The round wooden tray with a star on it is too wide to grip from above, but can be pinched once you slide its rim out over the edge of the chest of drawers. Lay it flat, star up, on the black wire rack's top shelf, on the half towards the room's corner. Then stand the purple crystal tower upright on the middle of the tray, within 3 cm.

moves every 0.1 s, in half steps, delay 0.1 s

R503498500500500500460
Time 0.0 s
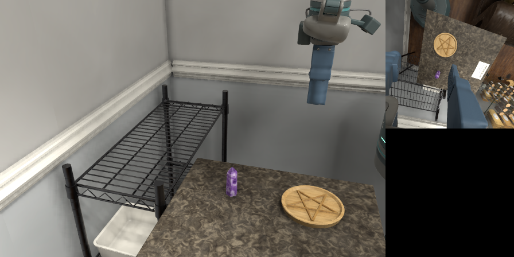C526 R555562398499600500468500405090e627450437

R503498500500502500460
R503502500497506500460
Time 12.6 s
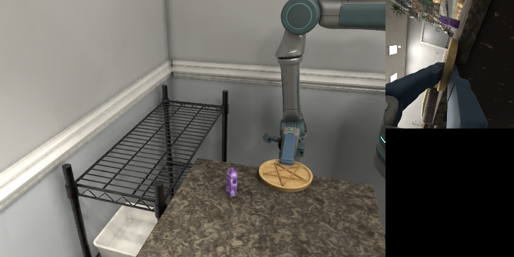C526 R558632444468500405500600500009e578538505

hold
R501494501
R501484504500504500500
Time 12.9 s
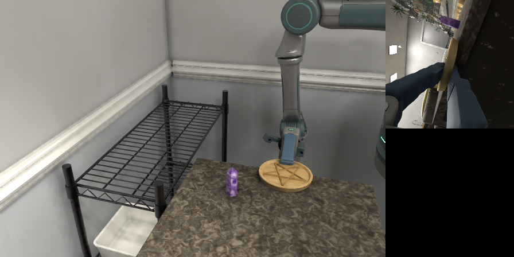C526 R558632444468500405499600500009e578538505

R498468510500508500500
R494456517500514500500
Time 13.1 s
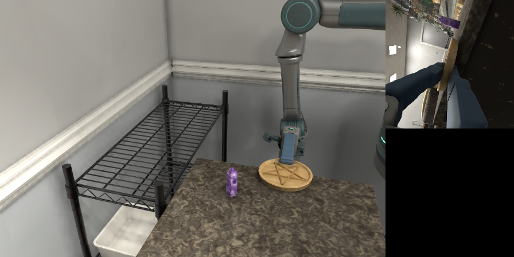C526 R558631444467500406500600500009e578536506

R480458534500520500500
R469466552499528501500
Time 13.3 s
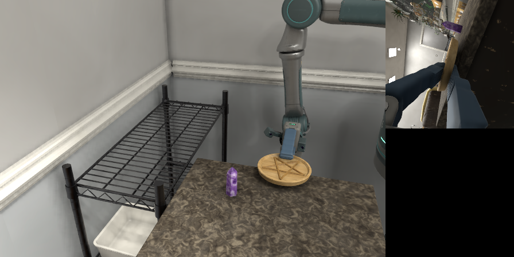C526 R558627446463501407500600501009e579532507

R462476567499534501500
R458482577500538500500
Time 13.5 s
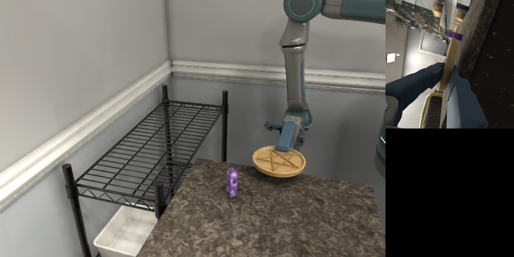C526 R555624449457501410500600501009e581529510

R455486580500540500500
R453488581500540500500
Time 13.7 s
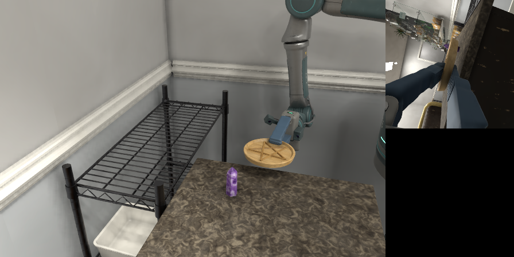C526 R550622458443500418500600500009e583527514

R453488581500542500500
R453488581500542500500
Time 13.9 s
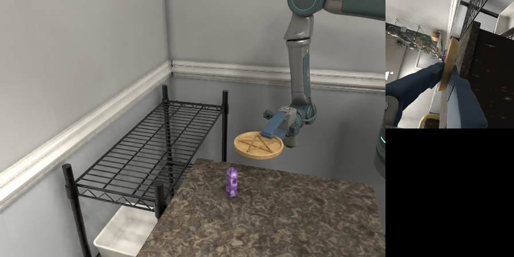C526 R545621467433500426500600500009e586526517

R456490581500542500500
R456496581500540500500
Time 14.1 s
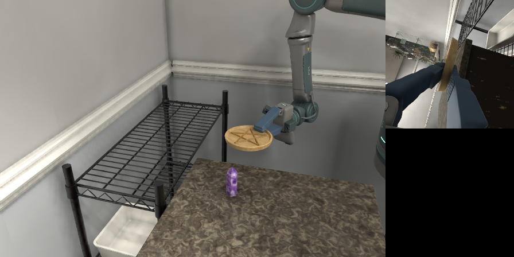C526 R541620475423500437500600500009e587525519

R455502583501540501500
R455506583501542501500
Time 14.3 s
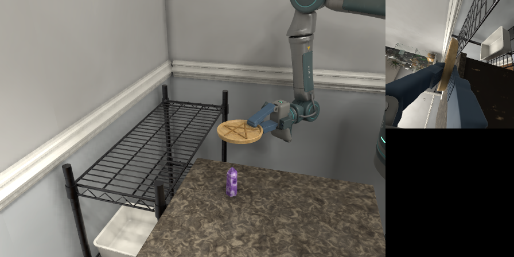C526 R536620484415501448501600500009e588525520

R456508581500542500500
R457508583500542500500
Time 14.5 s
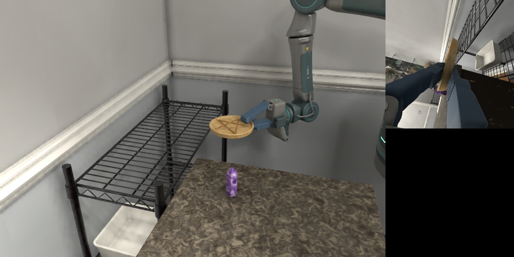C526 R531620493408500460500600500009e588526520

R457508583500542500500
R457508583500542500500
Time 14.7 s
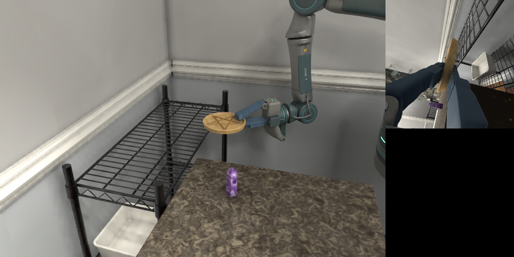C526 R527621501404500474500600500009e587527519

R460508574500538500500
R465508567500534500500
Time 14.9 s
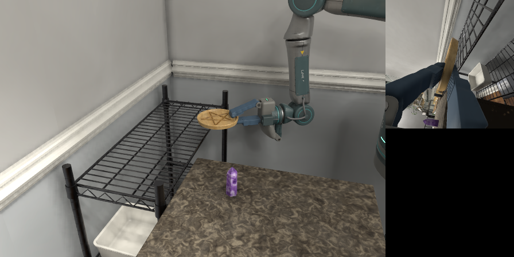C526 R523622510401500488500600500009e586528518

R475504549500526500500
R485502531500518500500
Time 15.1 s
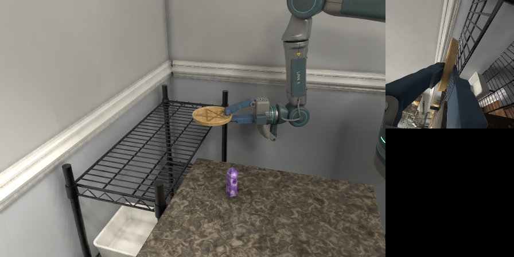C526 R519623517400500499500600500009e585529516

R493500513
R497500506501504501500
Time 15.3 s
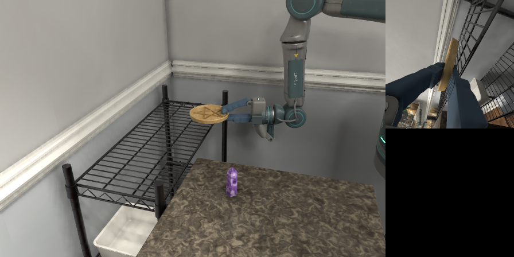C526 R517624521400500506500600500009e584529515

hold
hold
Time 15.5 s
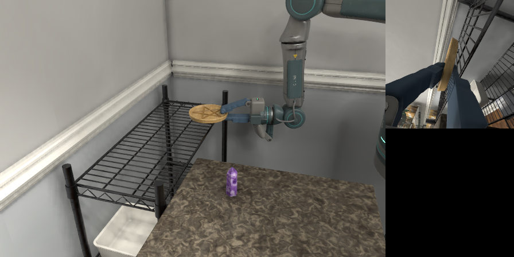C526 R517624522400500508500600500009e584529515

R500496497500500500500
hold
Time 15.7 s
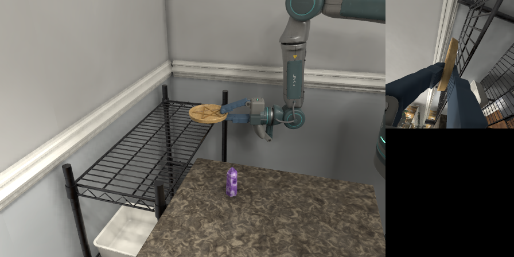C526 R517624522400500508500600500009e584530515

hold
R501496499
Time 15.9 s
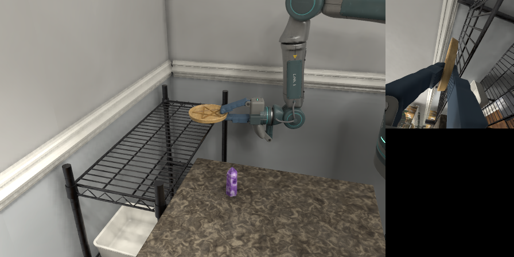C526 R516624522400500508500600500009e584529514

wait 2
R503502500
R503510500
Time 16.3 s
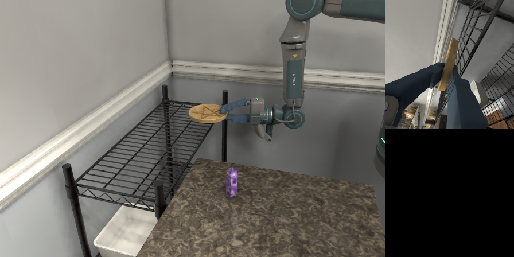C526 R516624522400500508500600500009e584529514

R503520503
R503526503
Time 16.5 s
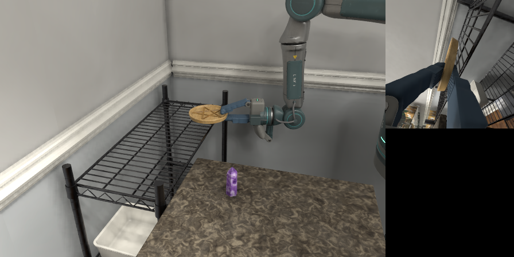C526 R517625522400500508500600500009e584530515

R504526501
R504520501
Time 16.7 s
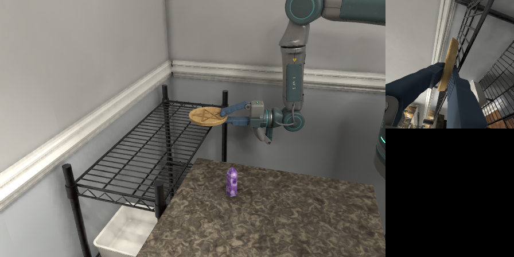C526 R517628522400500508500600500009e584533515

R503512500
R501506499500500500527
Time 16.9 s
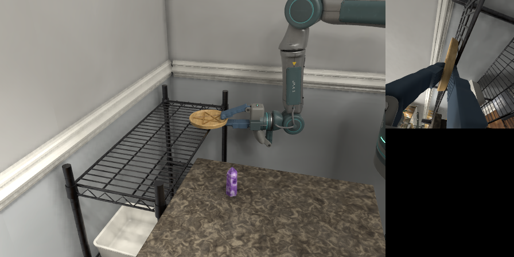C526 R517630523400500508500600500009e584536516

hold
hold
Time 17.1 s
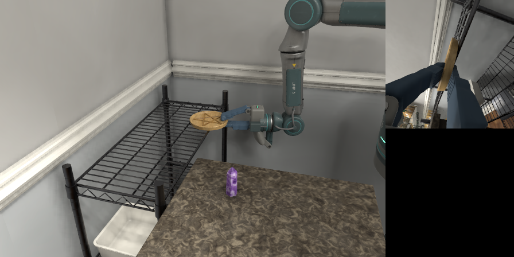C526 R517631523400500508500600500009e584537516

hold
hold
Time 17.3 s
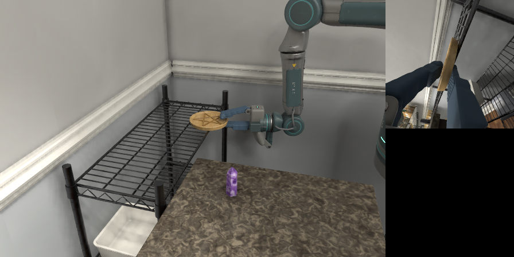C526 R517632523400500508500600500028e584537516

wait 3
R503500500
R507502499
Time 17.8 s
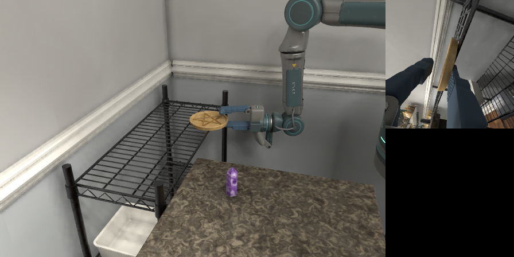C526 R517632523400500508500600500036e584537516

R520502498500500497500
R534500495500500494500
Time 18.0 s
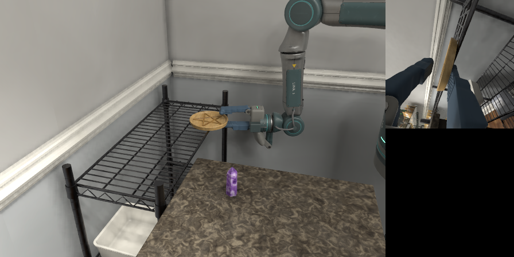C526 R517632523400500508500600500036e584537516

R548496492499500490500
R554490493499500487500
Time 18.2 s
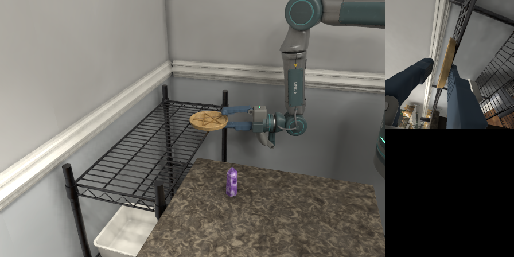C526 R520632523400502508502600500036e585537517

R540476495499500484500
R518468496499500482500
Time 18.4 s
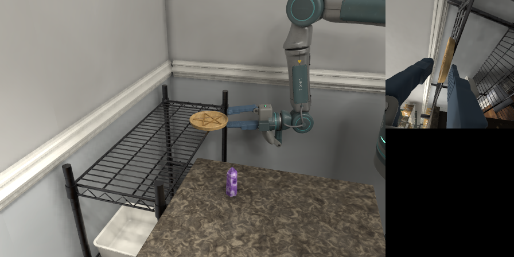C526 R526632522401506508506600499036e586533519

R493470498499500484500
R475480500499500490500
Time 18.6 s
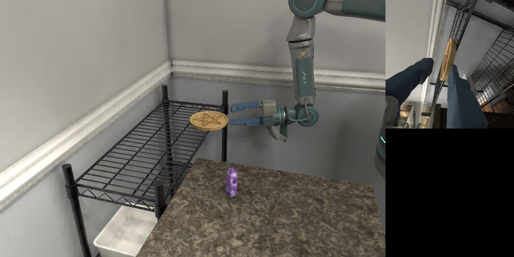C526 R528629522401513508513599499036e587526519

R455490502
R443496502
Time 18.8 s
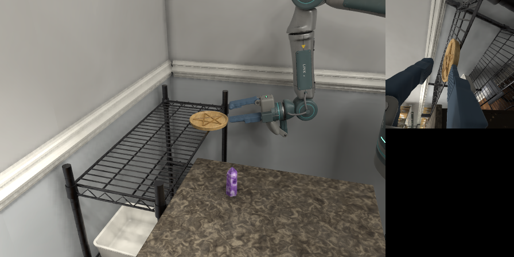C526 R526627522402517509517599498036e587522518

R436498503501500499500
R433498503
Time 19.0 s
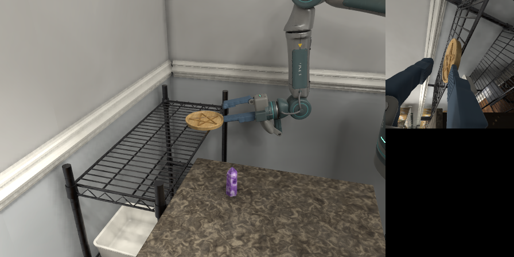C526 R520627522402517508517599498036e586521516

R435496504
R438498504
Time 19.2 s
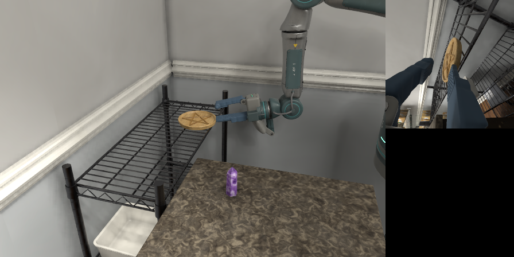C526 R513627523402518508517598499036e584521513

R452498502
R467498501
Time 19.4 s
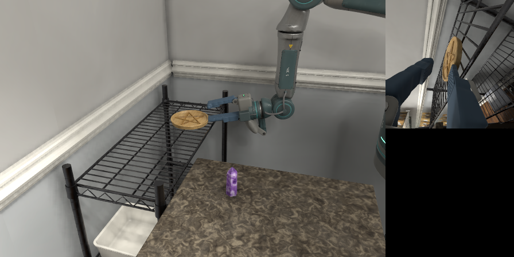C526 R507627524402518508517598499036e583522511

R486496500
hold
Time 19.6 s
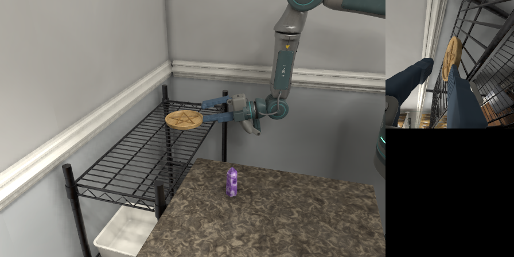C526 R503627524402518508517598499036e582522509

hold
hold
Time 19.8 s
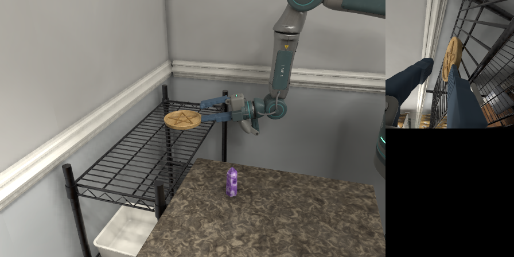C526 R502627524402518508518598499036e582522509

R507488499503496503500
R513476496507494504500
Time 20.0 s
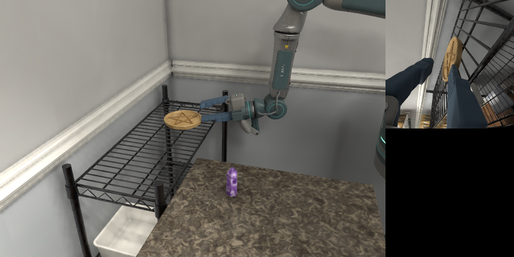C526 R502626524402518508518598499036e582522509

R521458491513488504500
R524446479520482506512
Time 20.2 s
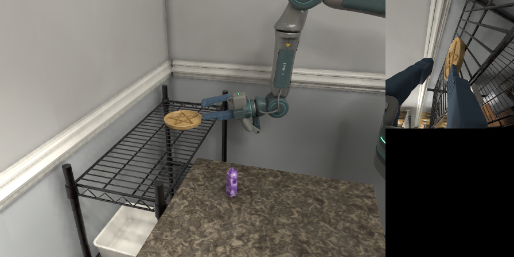C526 R504624524401516506516599502036e582521510

R523444466524476508500
R518454455525474509500
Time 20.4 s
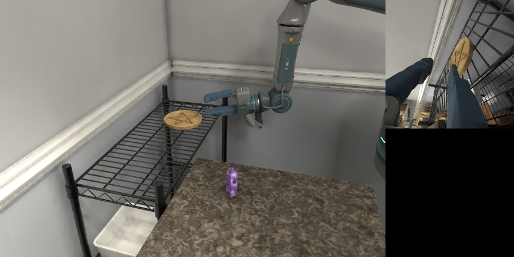C526 R506618521401514501514598511044e584517512

R511464445527472510500
R507470438527472510500
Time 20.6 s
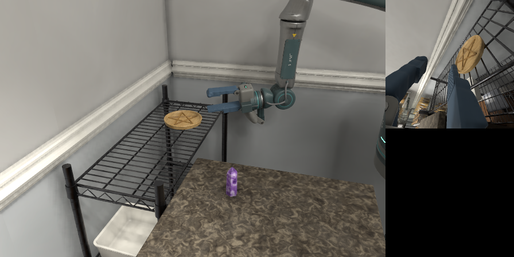C526 R508614517401511493510597521048e585514512

R504474435527472510500
R504476435527472510500
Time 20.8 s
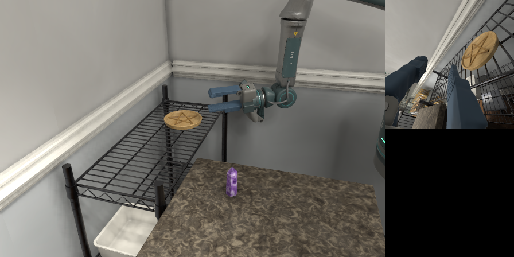C526 R508612510402509484504595531048e586513512

R505478436527472510500
R505478436525472509500
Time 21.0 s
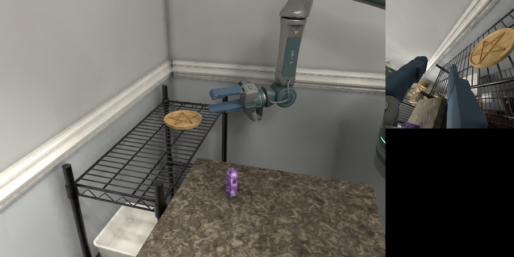C526 R508610504403508476497592540048e585512511

R505480436525472509500
R505480436527472510500
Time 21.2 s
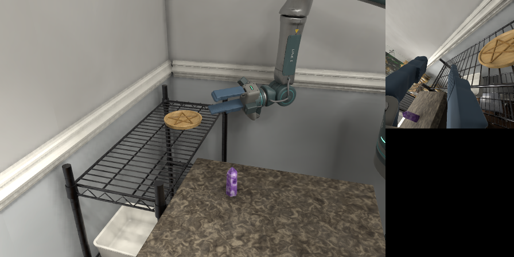C526 R509608498406507467490588547048e585510510

R507484438527472510500
R507484438527472510500
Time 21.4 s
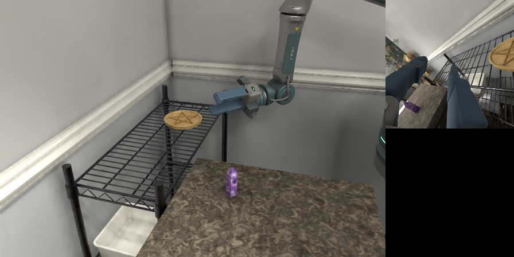C526 R509606491409507459482582554048e585509509

R507484438527472508500
R507486438527474508500
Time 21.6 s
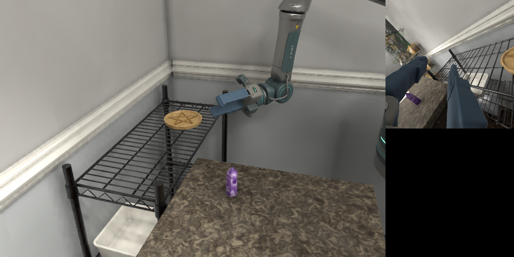C526 R510605487412508453476578558048e585507507

R508488437527474510500
R507490438527472510500
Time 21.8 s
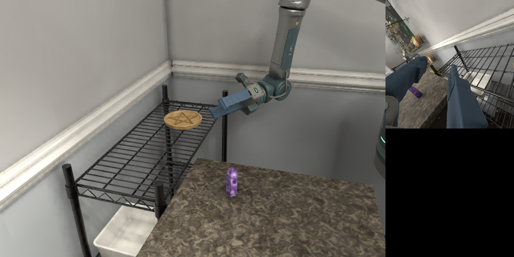C526 R510604481416511446469571563048e584505505

R507492438528472509500
R507492438527472508500
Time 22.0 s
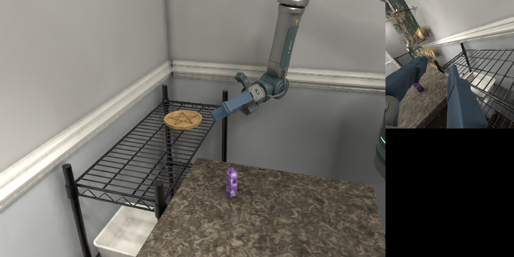C526 R511603474421513440460564566048e584503502

R508492439525474509500
R508494439525472509500
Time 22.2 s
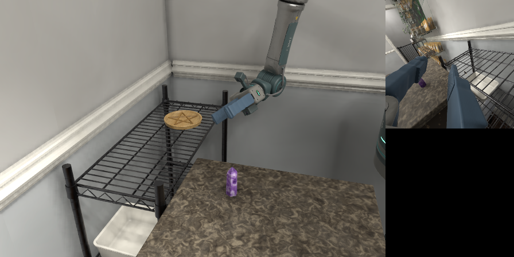C526 R511602467428518433450554568048e583501499

R508496439527472510500
R507498441528472509500
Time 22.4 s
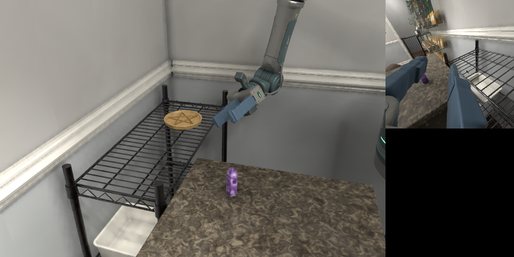C526 R512602460434522428442546567048e583499496

R508500442528474509500
R508500439527474508500
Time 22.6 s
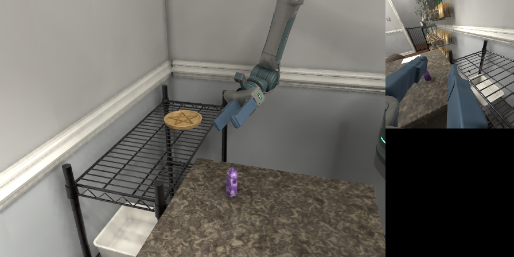C526 R512602454440528425434537566048e583496493

R510500441525474509500
R508502442525472509500
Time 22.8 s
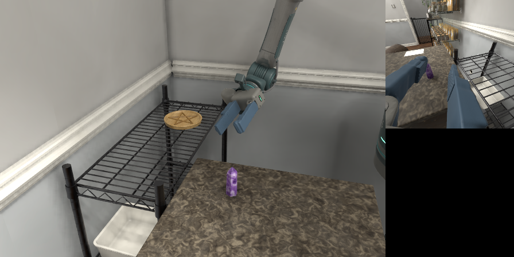C526 R513603448446533422428529563048e583494489

R508502442527472510500
R508504442528474509500
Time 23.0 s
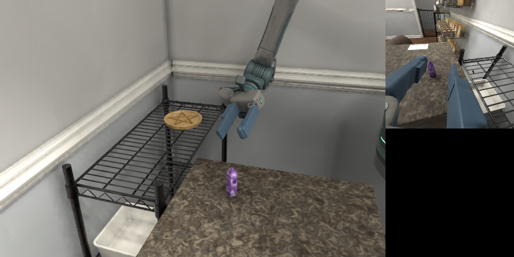C526 R514603443453538421421521557048e582492485

R508506442528474509500
R508506445527474508500
